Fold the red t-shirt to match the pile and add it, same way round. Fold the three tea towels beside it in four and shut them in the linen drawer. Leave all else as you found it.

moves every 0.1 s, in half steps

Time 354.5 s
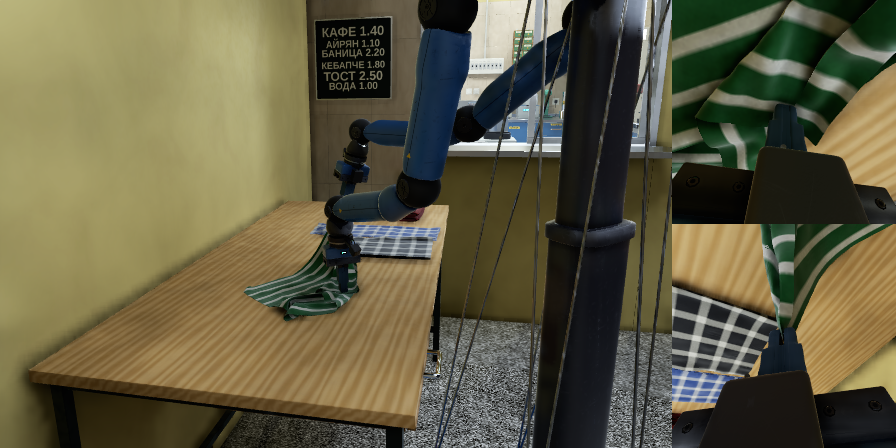C514 R507588659476596513412485455002e591525614 L506637603504600501597496525000e548553541

L500500500500500500507
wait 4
L501496498
L501492498
L500488500
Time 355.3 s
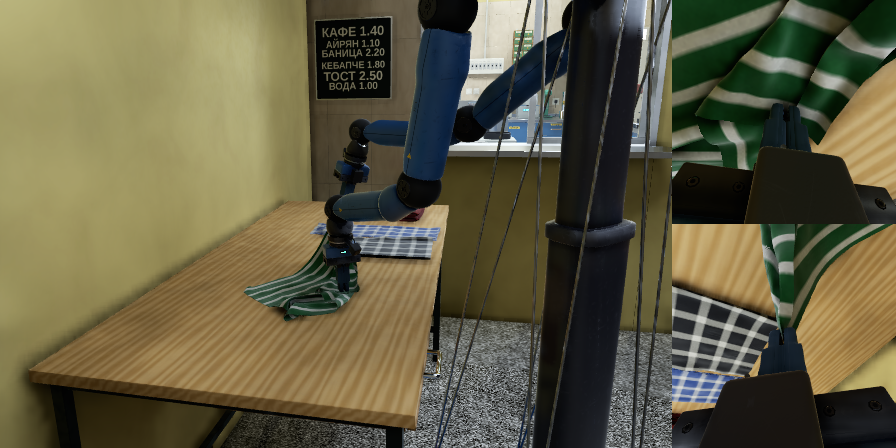C514 R507588659476596513412485455002e591525614 L506637602504600501597496525004e548553540

L499486502500500500497
L492490502
L483496501
L483500501500500500507
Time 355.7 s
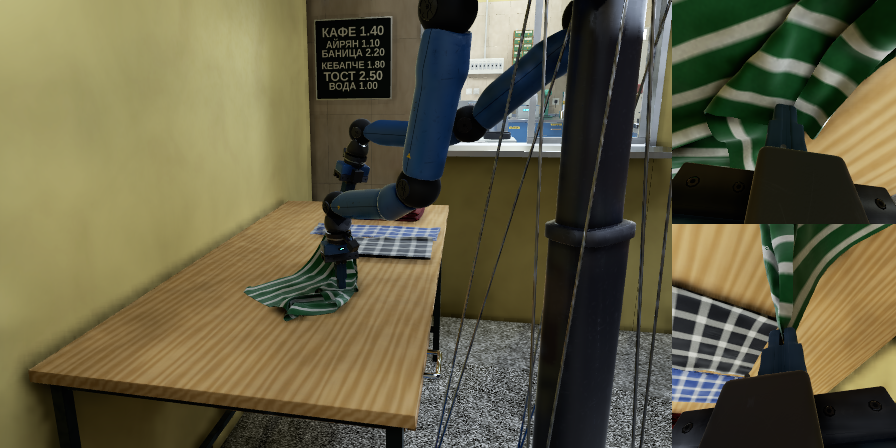C514 R507588659476596513412485455002e591525614 L504635603504600501597496525000e547553541

L490502501
L496508500
L498512499
L500512500
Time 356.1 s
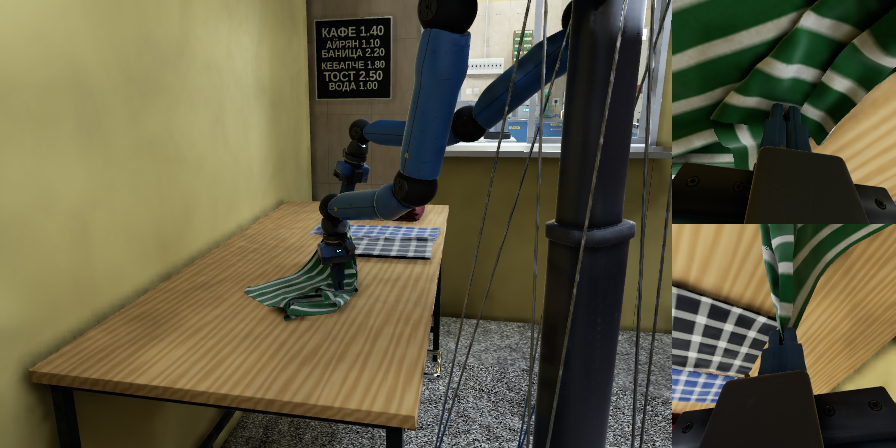C514 R507588659476596513412485455002e591525614 L502636603504600501597496525004e546552542

L500508500
L500504500500500500497
hold
hold
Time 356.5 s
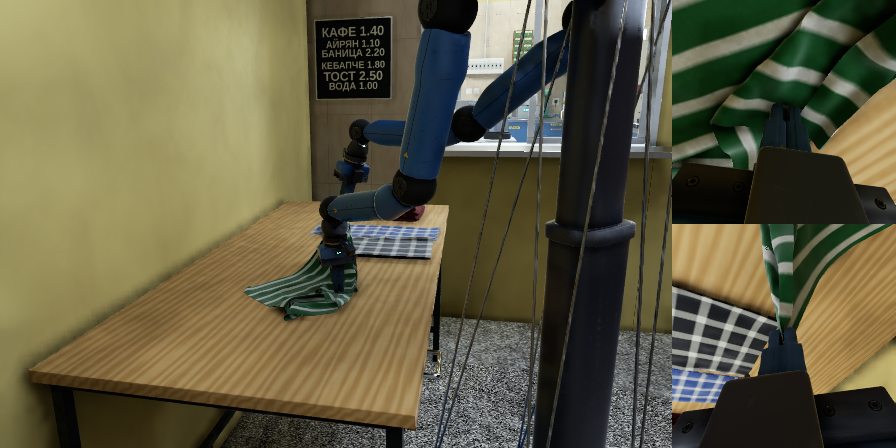C514 R507588659476596513412485455002e591525614 L502638603504600501597496525004e546552542

L501500498500500500509
hold
hold
hold
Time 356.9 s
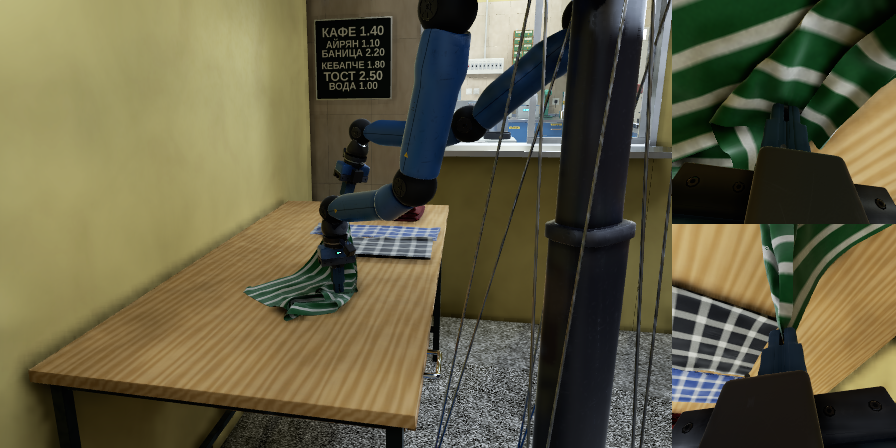C514 R507588659476596513412485455002e591525614 L502638603504600501597496525003e546552542

hold
hold
L500502500
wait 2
L509502501500500500540
L515502502500500500540
L519500504500500500540
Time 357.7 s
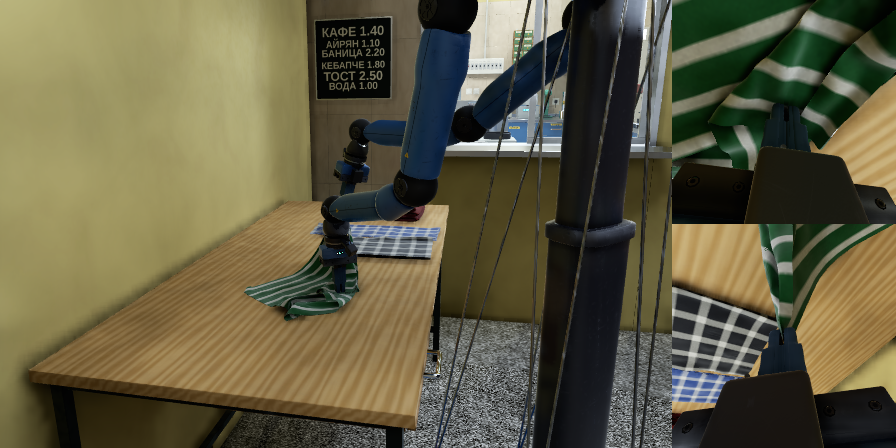C514 R507588659476596513412485455002e591525614 L504638603504600501597496525003e546552542

L519500504500500500540
L519502504500500500540
L519502504500500500540
L516502505500500500540
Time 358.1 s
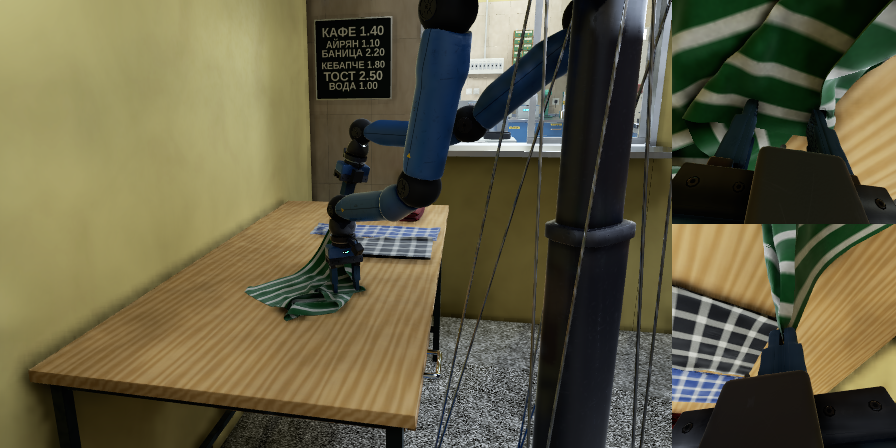C514 R508588659476596513412484455002e591525614 L508637604503600501597497525058e548553541

L514502504500500500536
L517502503
L519502504
L519502504
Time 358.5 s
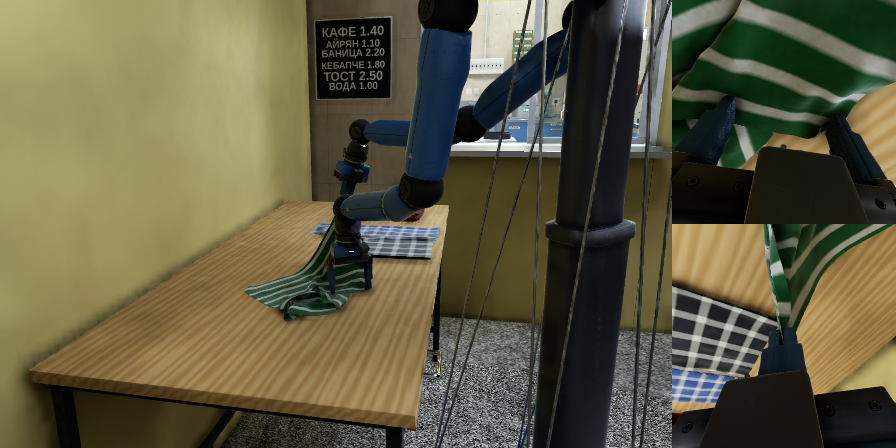C514 R507588659476596513412485455002e591525614 L511637605503600501597497525094e549553540

L517502503
L511502502
hold
hold
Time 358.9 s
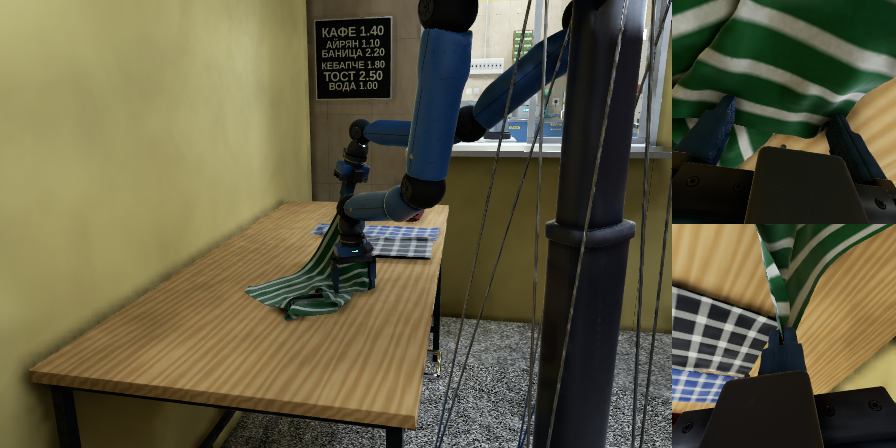C514 R507588659476596513412485455002e591525614 L513637606503600501597497525094e550553540

hold
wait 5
L509490501501500498490
L515476502501502498490
L521472503499502502490
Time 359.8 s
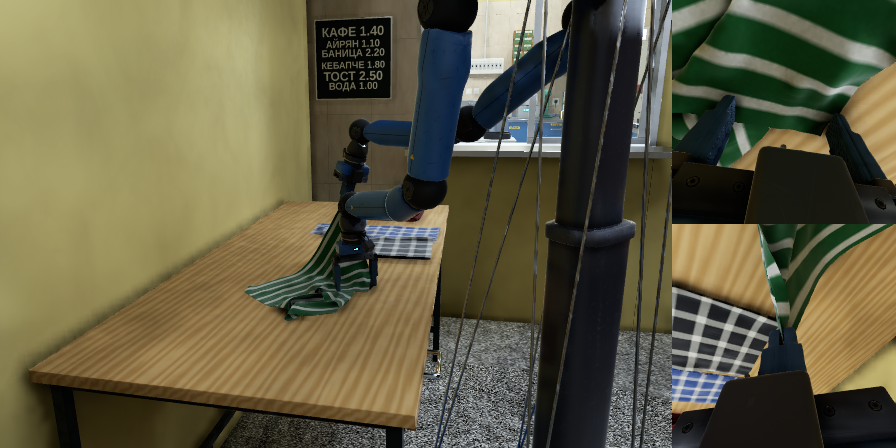C514 R507588660476596513412485455002e591525614 L515635606503600501597497525093e551553538

L529476506500504504500
L538480507500504504463
L544484505499504502500
L528490503
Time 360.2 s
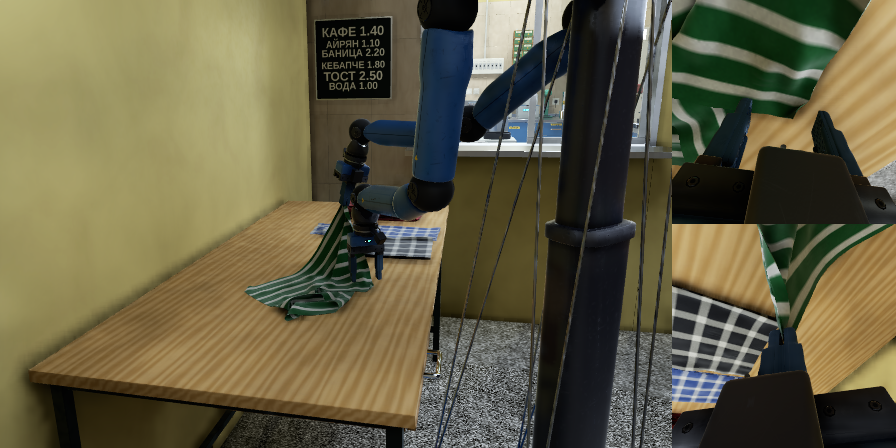C514 R507588659476596513412485455002e591525614 L523630607500600500598500522056e554554535

hold
L500500500500500500500
hold
L500500500500500500483
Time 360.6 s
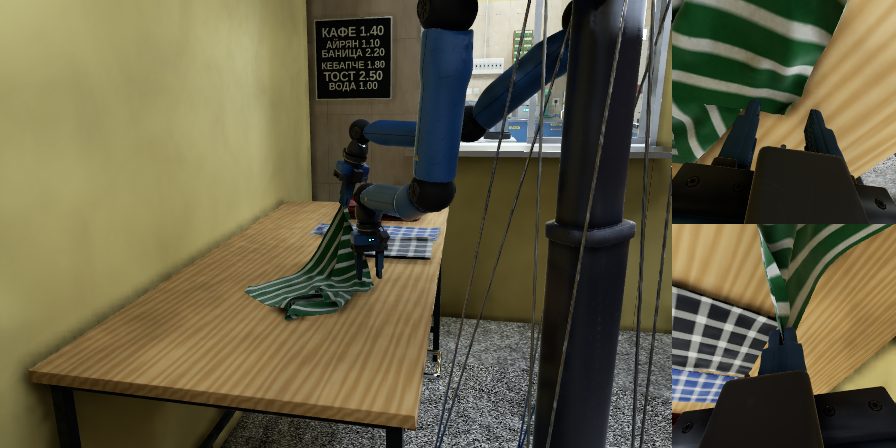C514 R507588659476596513412485455002e591525614 L524630607500600500598500522047e554554535

L501500498500506500500
L501500498500512500500
L501500498500520500500
L502500497500528500500
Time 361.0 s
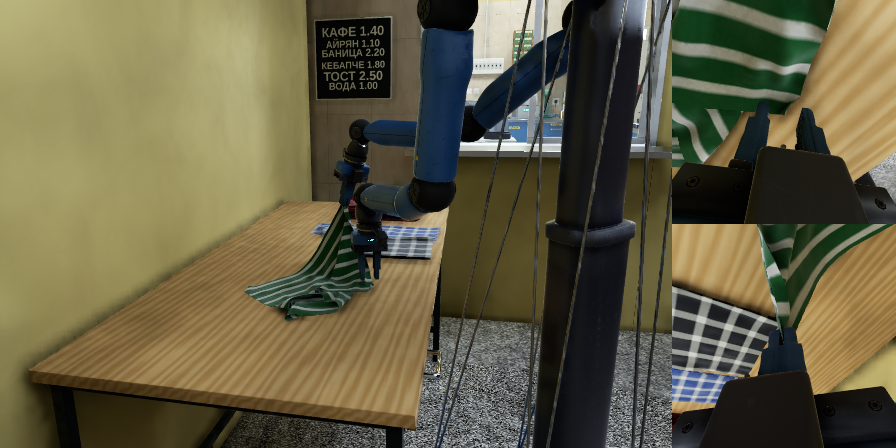C514 R507588659476596513412485455002e591525614 L524630607500600500599500513030e554554535

L503500495500532500500
L502500497500534500500
L502500497500534500500
L502500497500534500500
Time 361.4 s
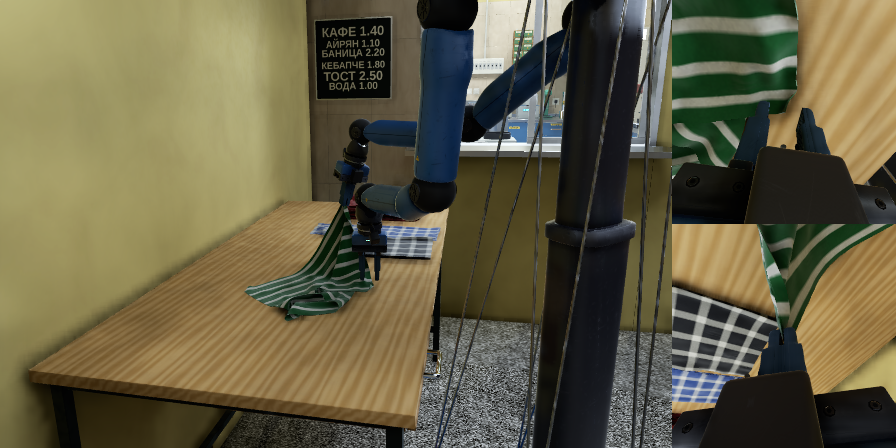C514 R507588659476596513412485455002e591525614 L524630606500600500599500487030e555554534

L501500498500536500500
L500502500500534500500
L500502500500526500500
L503502499500516500500
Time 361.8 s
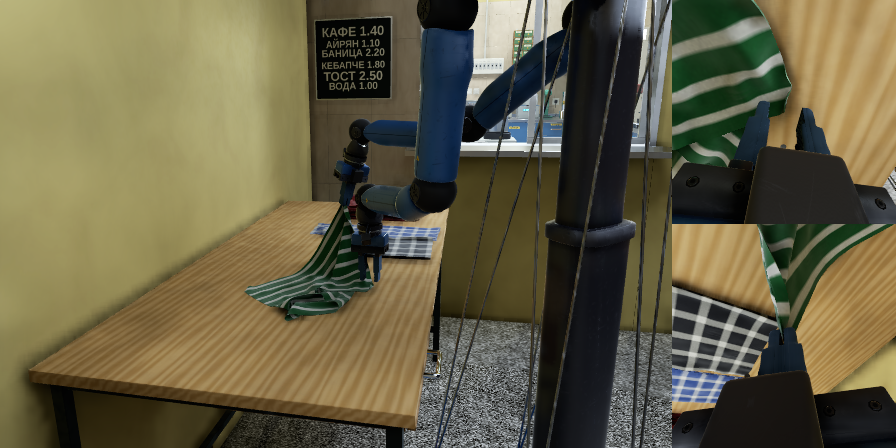C514 R507588659476596513412485455002e591525614 L525631606500600500593500463030e555554534

L503504499500508500500
L501508498
L500510500
L499512502
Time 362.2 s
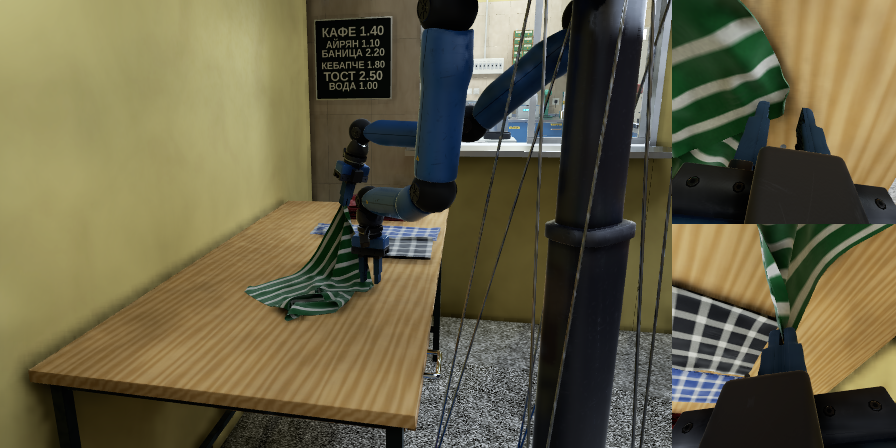C514 R507588659476596513412485455002e591525614 L525632606500600500592500460030e555554534

L500514500
L501514498
L500514500
L500516500
